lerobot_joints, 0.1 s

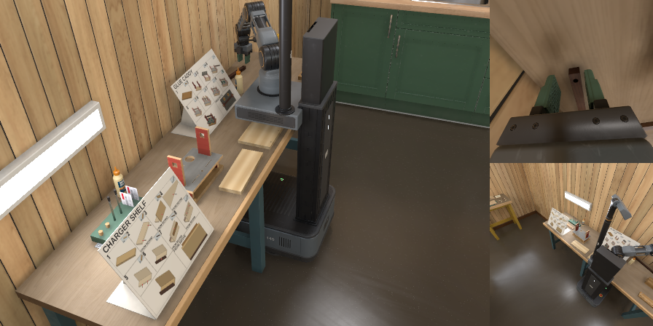R joints 51 63 69 0 49 -130, 417 -444 54, 0 1 -100, -98 19 0, 40. Torso joints 561. Base. Camera -689 1923 1305, 34 -71 -61, -92 -40 -5
{"j1.pos": 51.2, "j2.pos": 62.5, "j3.pos": 68.8, "j4.pos": 0.3, "j5.pos": 49.0, "j6.pos": -130.2, "grip.pos": 43, "t1.pos": 560.9, "forward.pos": 0.0, "left.pos": 0.0, "turn_left.pos": 0.0}

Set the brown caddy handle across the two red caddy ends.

{"j1.pos": 51.1, "j2.pos": 63.4, "j3.pos": 69.9, "j4.pos": 0.3, "j5.pos": 47.0, "j6.pos": -130.1, "grip.pos": 43, "t1.pos": 560.9, "forward.pos": 0.0, "left.pos": 0.0, "turn_left.pos": 0.0}
